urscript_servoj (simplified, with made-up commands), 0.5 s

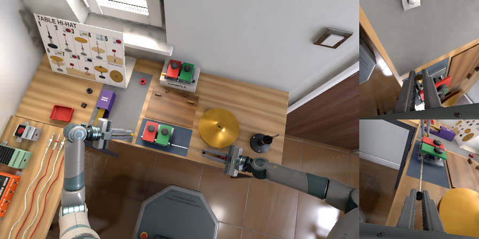R joints 68 44 -118 110 -9 3 -130, 470 -23 30, 10 86 -50, 98 1 21, 13. L joints -4 28 21 110 72 -96 -96, 466 356 31, 30 -62 -72, 93 1 37, 13. Torso joints 754. Base. Camera 313 74 1051, 27 6 -96, 25 -97 1
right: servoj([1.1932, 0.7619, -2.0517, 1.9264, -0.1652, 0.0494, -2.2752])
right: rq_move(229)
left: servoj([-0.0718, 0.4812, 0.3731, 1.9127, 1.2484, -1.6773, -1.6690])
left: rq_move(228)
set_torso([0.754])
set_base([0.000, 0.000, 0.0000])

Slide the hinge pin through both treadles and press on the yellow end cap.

right: servoj([1.1913, 0.7351, -2.0493, 1.9267, -0.1639, 0.0247, -2.2652])
right: rq_move(255)
left: rq_move(255)
set_base([0.000, 0.000, -0.0001])
